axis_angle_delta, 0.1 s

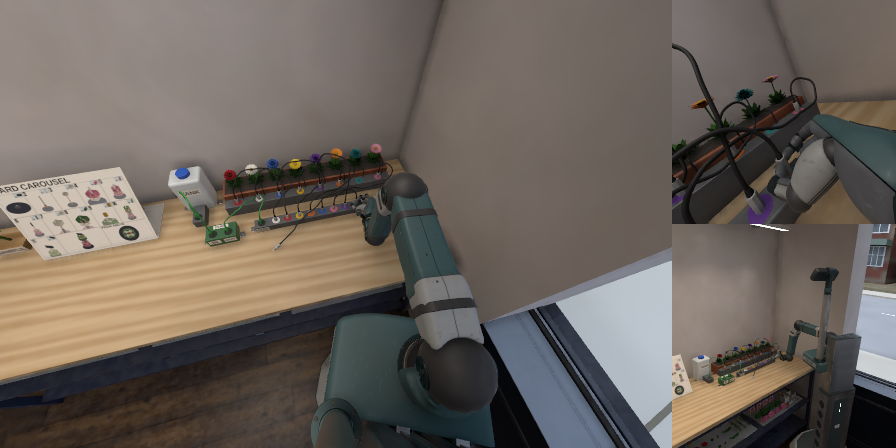R 679 217 52, 52 75 -41, 83 -56 3, 2, tips 19 34 106, 18 57 108, 7 45 63. Base. Head 10 57. Camera 9 185 893, 53 9 -84, 17 -99 0

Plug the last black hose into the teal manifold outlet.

position: -0.2 -0.1 -0.4; rotation: -0.35 0.94 -0.05 0.3; gripper: 0.0; thumb: 0.1 1.8 -0.9; index: 0.4 -1.7 -1.2; middle: 0.0 0.0 -0.1
base: 0.0 0.0 0.0
